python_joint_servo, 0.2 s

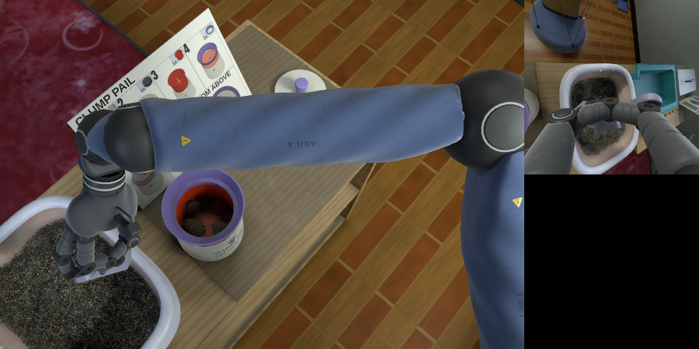R joints 131 23 -119 89 -42 61 90, 762 59 347, -26 49 -83, 7 87 49, 0, tips 0 -3 165, 15 -25 121, -15 32 178. Torso joints 531. Base. Camera 444 -28 1173, 30 -26 -92, -65 -76 0
arm.servo_j([2.280, 0.395, -2.079, 1.558, -0.731, 1.065, 1.564])
arm.gripper.move(0.000)
arm.move_thumb(0.000, -0.003, 0.165)
arm.move_index(0.015, -0.025, 0.121)
arm.move_middle(-0.015, 0.032, 0.178)
torso.move(0.531)
base.move(0.000, 0.000, 0.000)

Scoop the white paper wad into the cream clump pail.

arm.servo_j([2.238, 0.319, -2.099, 1.497, -0.708, 1.097, 1.471])
arm.move_thumb(0.000, 0.003, 0.162)
arm.move_middle(-0.015, 0.015, 0.173)
